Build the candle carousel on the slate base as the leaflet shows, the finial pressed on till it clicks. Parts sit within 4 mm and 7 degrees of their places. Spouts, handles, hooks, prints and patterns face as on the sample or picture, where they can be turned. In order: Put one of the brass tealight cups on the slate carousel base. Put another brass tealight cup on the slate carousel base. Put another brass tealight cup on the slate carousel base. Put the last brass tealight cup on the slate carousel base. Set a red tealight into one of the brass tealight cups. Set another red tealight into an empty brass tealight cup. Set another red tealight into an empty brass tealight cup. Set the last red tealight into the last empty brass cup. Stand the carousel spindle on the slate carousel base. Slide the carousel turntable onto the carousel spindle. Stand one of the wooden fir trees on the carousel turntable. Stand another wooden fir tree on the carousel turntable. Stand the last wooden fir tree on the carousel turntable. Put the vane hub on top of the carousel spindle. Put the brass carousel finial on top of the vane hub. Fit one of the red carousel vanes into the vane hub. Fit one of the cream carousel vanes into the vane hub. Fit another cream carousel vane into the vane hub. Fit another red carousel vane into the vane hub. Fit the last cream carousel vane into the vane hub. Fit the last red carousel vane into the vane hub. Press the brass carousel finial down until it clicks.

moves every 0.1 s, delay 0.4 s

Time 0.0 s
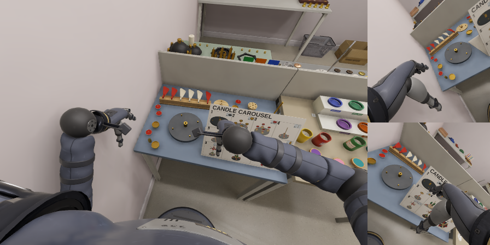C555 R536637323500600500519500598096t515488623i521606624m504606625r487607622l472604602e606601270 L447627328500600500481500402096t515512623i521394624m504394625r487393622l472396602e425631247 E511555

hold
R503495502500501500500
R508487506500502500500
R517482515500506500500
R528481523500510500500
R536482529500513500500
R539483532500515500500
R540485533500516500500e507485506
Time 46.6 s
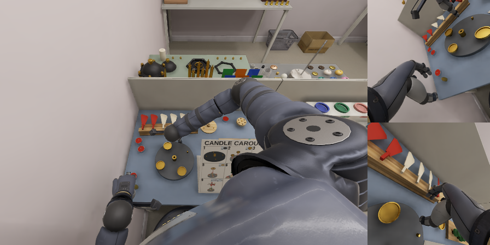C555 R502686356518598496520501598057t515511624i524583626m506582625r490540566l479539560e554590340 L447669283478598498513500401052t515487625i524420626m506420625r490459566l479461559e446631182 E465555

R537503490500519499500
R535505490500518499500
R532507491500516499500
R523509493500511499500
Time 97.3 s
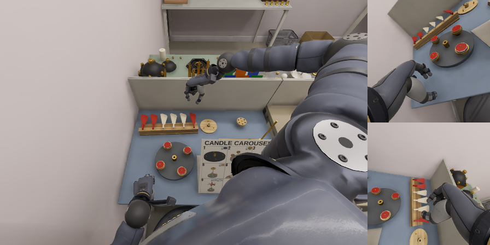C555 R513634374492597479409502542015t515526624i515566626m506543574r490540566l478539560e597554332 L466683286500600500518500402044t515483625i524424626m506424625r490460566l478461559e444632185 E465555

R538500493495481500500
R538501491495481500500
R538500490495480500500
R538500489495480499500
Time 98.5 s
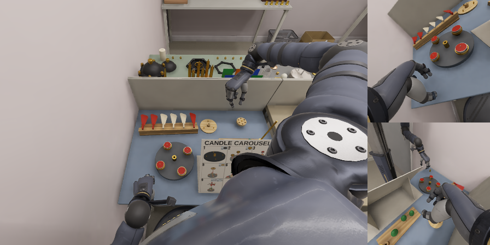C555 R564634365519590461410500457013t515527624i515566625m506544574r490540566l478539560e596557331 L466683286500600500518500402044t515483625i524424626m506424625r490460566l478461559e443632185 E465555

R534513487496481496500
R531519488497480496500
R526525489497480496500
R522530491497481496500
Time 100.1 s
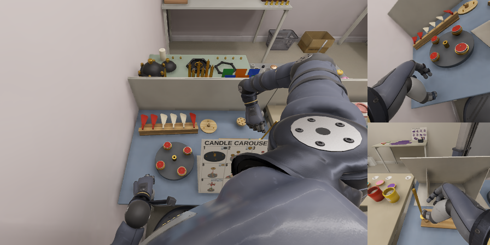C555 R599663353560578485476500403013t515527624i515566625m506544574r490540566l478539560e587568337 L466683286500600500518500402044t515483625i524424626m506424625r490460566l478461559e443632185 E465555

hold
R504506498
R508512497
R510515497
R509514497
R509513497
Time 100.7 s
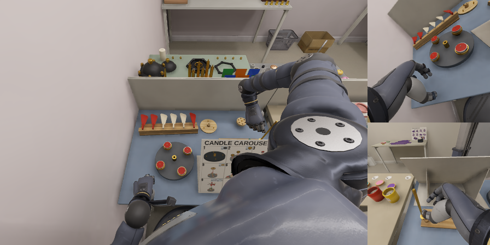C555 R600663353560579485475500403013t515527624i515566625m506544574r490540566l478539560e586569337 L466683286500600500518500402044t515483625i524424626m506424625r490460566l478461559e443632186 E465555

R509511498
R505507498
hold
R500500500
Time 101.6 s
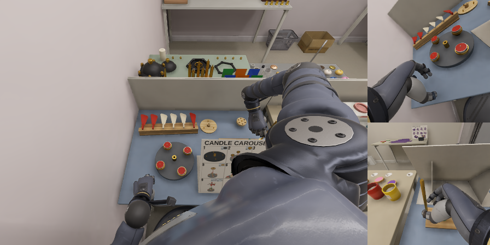C555 R605671351560579485475500403013t515527624i515566625m506544574r490540566l478539560e584575336 L466683286500600500518500402044t515483625i524424626m506424625r490460566l478461559e443632185 E465555

Rt500504500i500495500
Rt500504500i501494500
Rt500504500i501494500
Rt500505500i501494500
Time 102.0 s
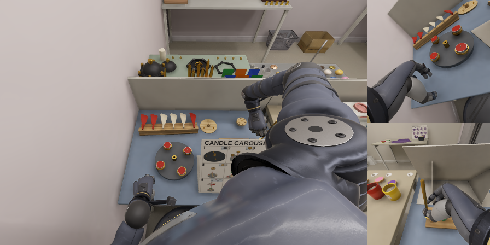C555 R605671351560579485475500403005t515533624i515561626m506543574r490540566l478539560e584574336 L466683286500600500518500402044t515483625i524424626m506424625r490460566l478461559e443632185 E465555

Rt500504498i500496498
Rt501509497i502491496m500500497r500500498l501500498
Rt502514494i503486493r500500497
Rt502514495m500500497l501500497
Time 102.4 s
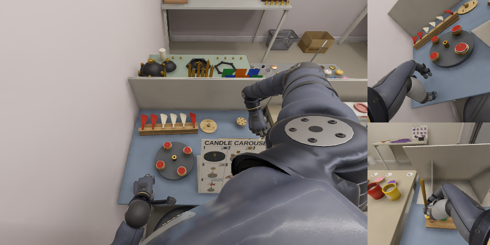C555 R605671351560579485475500403000t515536625i516556627m506543574r490540566l478539560e584574336 L466683286500600500518500402044t515483625i524424626m506424625r490460566l478461559e443632185 E465555

R500498500t502514495i502486495m500500497r500500497
R499491499m500500497r500500497l501500497
R499483499m500500497r500500497
R499476500
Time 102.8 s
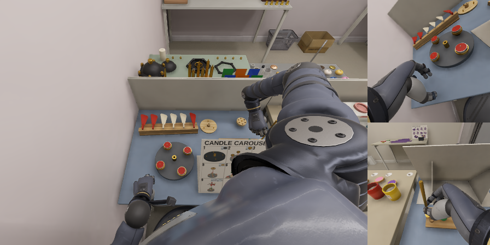C555 R605671351560579485475500403000t515537624i517555625m506544572r490540563l479539558e584575336 L466683286500600500518500402044t515483625i524424626m506424625r490460566l478461559e443632185 E465555

R496472499500501500500m500500497r500501497l500500498
R487472497500504500500e512480496
R477474496500508500500t503514495m500500497l500501498
R465477494500511500500r499501498
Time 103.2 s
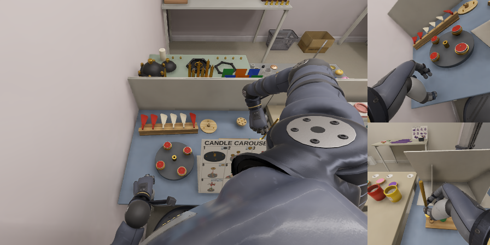C555 R605667351560579485476500403000t515537624i518555626m506544568r491540560l480539555e587572336 L466683286500600500518500402044t515483625i524424626m506424625r490460566l478461559e443632185 E465555

R456481492499513500500
R451485491499513500500m500501499r499501499l500501499
R449489491500513500500
R448493491500513500500
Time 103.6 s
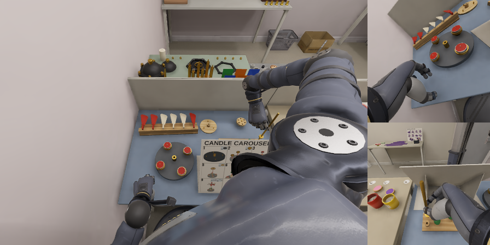C555 R596654349558579479466501406000t515537624i518555626m506544564r490541557l479540552e593563334 L466683286500600500518500402044t515483625i524424626m506424625r490460566l478461559e443632186 E465555

R448495491500514500500t504514495m500501499r500502499l500501499e489500508
R449496490500514500500
R448497490500513500500
R449499490500513500500
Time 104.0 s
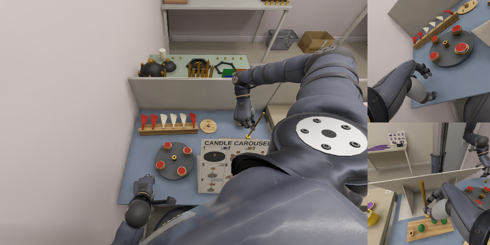C555 R577650346554579470451500413000t515538624i518555626m506545563r490542556l478541551e592562334 L466683286500600500518500402044t515483625i524424626m506424625r490460566l478461559e443632185 E465555

R449500491500514501500
R449500491500514501500e487503507
R449500490500513500500e486503507
R448501490500513500500e483504508
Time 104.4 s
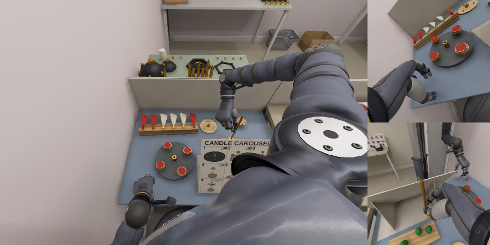C555 R554648341547579460435501424000t515538624i518555626m506545563r490543555l478542551e587563337 L466683286500600500518500402044t515483625i524424626m506424625r490460566l478461559e443632185 E465555

R449502490500513501500
R449503490500513501500t504513496i501486494
R450504490500514500500
R450506490501514500500e482506506
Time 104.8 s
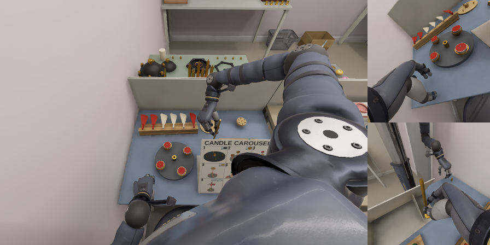C555 R532648337538578451421501439000t515538624i518555626m506545562r490544555l478542551e581565341 L466683286500600500518500402044t515483625i524424626m506424625r490460566l478461559e443632185 E465555

R450509491501513501500e479508506
R454512491500512501500e480510504
R461516492500511500500
R473518495501509500500
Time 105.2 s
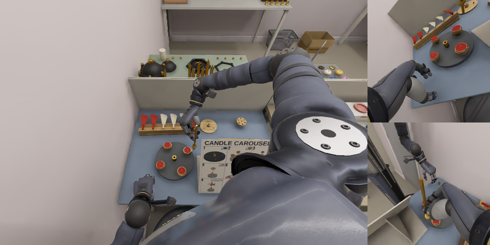C555 R510650332528578444411501455000t516537624i517554625m506545562r490544555l478542551e574568343 L466683286500600500518500402044t515483625i524424626m506424625r490460566l478461559e443632185 E465555

R485517497501506501500
R495510499
R499503500
R500500500500500500500
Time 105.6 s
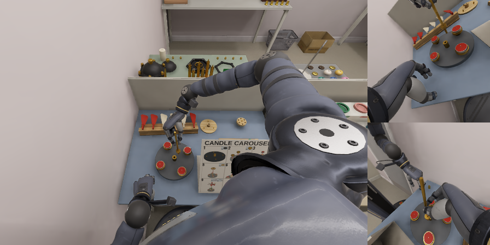C555 R491656329519578441404501471000t517537624i516554625m506545562r490544555l478542551e565572345 L466683286500600500518500402044t515483625i524424626m506424625r490460566l478461559e444632185 E465555

hold
hold
hold
hold
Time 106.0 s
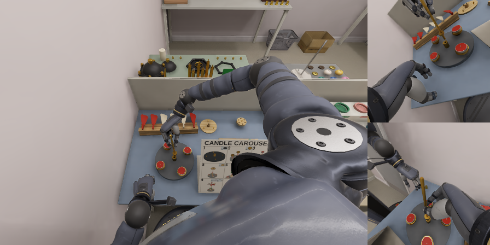C555 R488660328516579441403500474000t517537624i516554625m506545562r490544555l478542551e562576345 L466683286500600500518500402044t515483625i524424626m506424625r490460566l478461559e443632185 E465555

hold
Rt502515495i502487495
hold
hold
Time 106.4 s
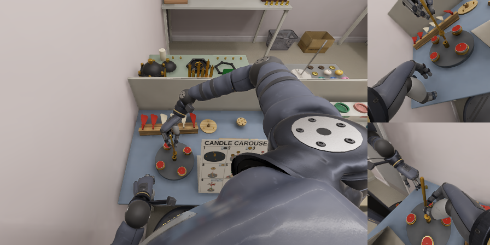C555 R488660328516579440403500474000t517537624i516554625m506545562r490544555l478542551e562576345 L466683286500600500518500402044t515483625i524424626m506424625r490460566l478461559e444632185 E465555

R499501500499500501500
R499503501499500503500
R499504501499500503500e502510496
R499504501499500502500e502510496
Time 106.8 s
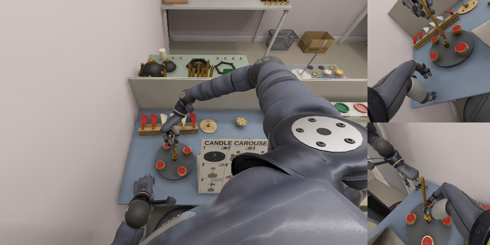C555 R488660328516579440403500474000t517537624i516555625m506545562r490544555l478542551e562576345 L466683286500600500518500402044t515483625i524424626m506424625r490460566l478461559e444632185 E465555

R500504500499500501500t501514495
R500503500
R500502500
R499502500
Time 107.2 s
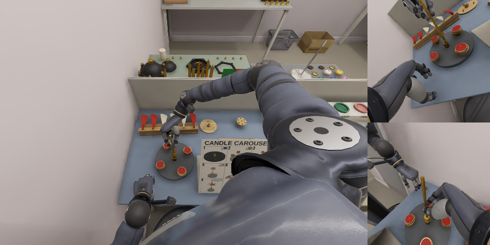C555 R488661329513578439403496474000t517537624i516555625m506545562r490544555l478542551e562578344 L466683286500600500518500402044t515483625i524424626m506424625r490460566l478461559e444632185 E465555

R500504500
R500505499
R500506500
R500505500
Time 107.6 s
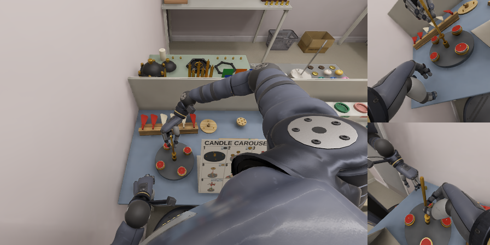C555 R488662329513578439403496474000t516537624i516555625m506545562r490544555l478542551e562580344 L466683286500600500518500402044t515483625i524424626m506424625r490460566l478461559e444632185 E465555

R500503500
hold
R500500500
hold
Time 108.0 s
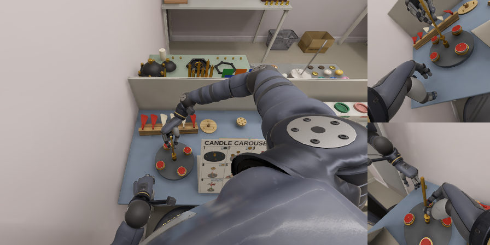C555 R488665329513578439403496474000t516537624i516555625m506545562r490544555l478542551e561582343 L466683286500600500518500402044t515483625i524424626m506424625r490460566l478461559e444632185 E465555

R500501500
R500506500
R500511500
R500511500e498511495
R500509500
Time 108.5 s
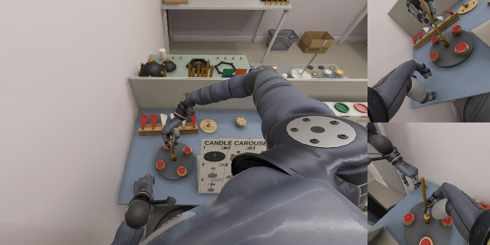C555 R488665329513578439403496474000t516537624i516555625m506545562r490544555l478542551e561582343 L466683286500600500518500402044t515483625i524424626m506424625r490460566l478461559e444632185 E465555

hold
R500502500
hold
hold
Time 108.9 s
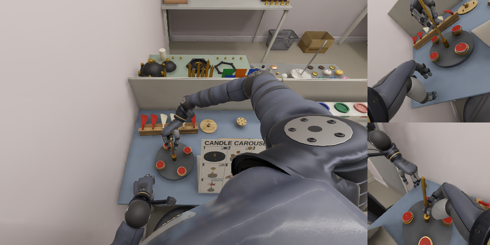C555 R488670329513578439403496474000t516537624i516555625m506545562r490544555l478542551e560586341 L466683286500600500518500402044t515483625i524424626m506424625r490460566l478461559e444632185 E465555

Rt500510497i502489496
Rt500503499i501496499
Rt500499500i500501500
Rt500498500i499502500
Rt500497500i499503500
Rt500496500i499504500
Rt500492500i499509500m500498504r500498504l500498504
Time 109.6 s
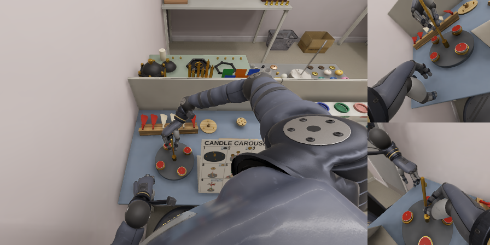C555 R488670329513578439403496474000t516537624i516555626m506545562r490544555l478542551e559587341 L466683286500600500518500402044t515483625i524424626m506424625r490460566l478461559e444632186 E465555

Rt499494500m500497505l500499503
Rm500499505r500498507l501498506
Rm500500503r500499504l501500503
Rm500500502r500500504l500500503
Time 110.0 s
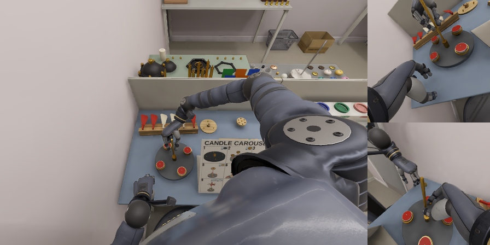C555 R488670329513578439403496474005t516532624i516559626m506545563r490543556l478542551e560587341 L466683286500600500518500402044t515483625i524424626m506424625r490460566l478461559e444632185 E465555

Rm500500502r500500502l500500502
R500499500m500500502r500500502
R499494504m500500502r500500502
R498488509m500500502l501500501
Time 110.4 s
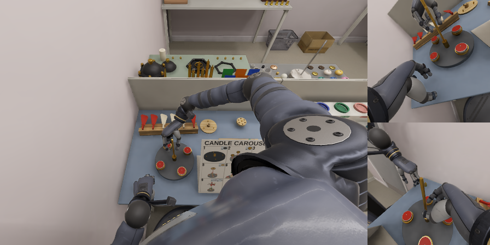C555 R488670329513578439403496474012t515527624i515566626m506543568r490541562l478540556e559587341 L466683286500600500518500402044t515483625i524424626m506424625r490460566l478461559e444632185 E465555

R497482514m500500502r500499501
R496478517m500500502
R496478517m500500502l500499501
R497483513
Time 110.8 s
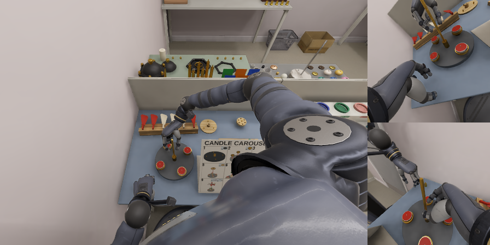C555 R487669330513578439403496474013t515527624i515566626m507543571r490541565l478540558e560585342 L466683286500600500518500402044t515483625i524424626m506424625r490460566l478461559e443632186 E465555

R499490507m500501502
hold
hold
hold
